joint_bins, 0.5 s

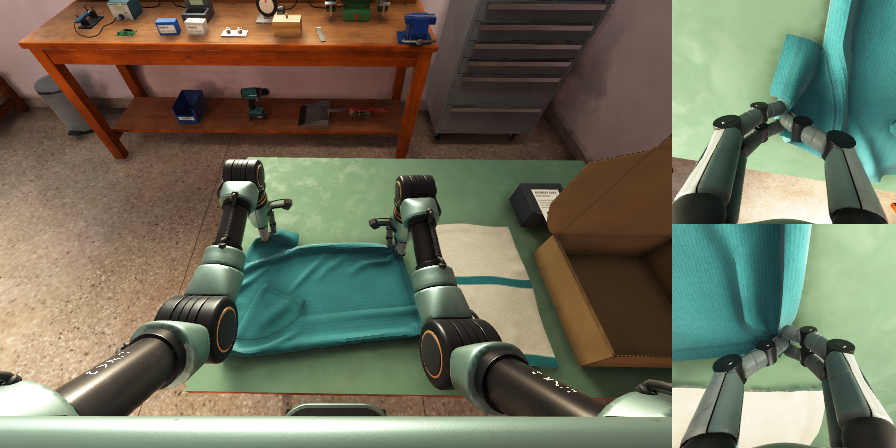R joints 25 -9 72 -8 -94 -3, 558 -160 22, 4 2 -100, 99 11 4, 0, tips 0 -4 141, 12 5 144, -12 6 144. L joints 31 -5 65 -2 -93 9, 590 185 36, 4 -4 -100, -99 -12 -4, 0, tips 0 4 141, 12 -6 145, -12 -6 145. Torso joints 758. Base. Head 0 54. Camera 128 0 729, 58 0 -81, 0 -100 0

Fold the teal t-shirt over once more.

107 130 168 138 130 123 0 128 128 128 128 128 128 128 128 128 100 133 198 150 108 130 0 128 128 128 128 128 128 128 128 128 128 128 128 128 128 128
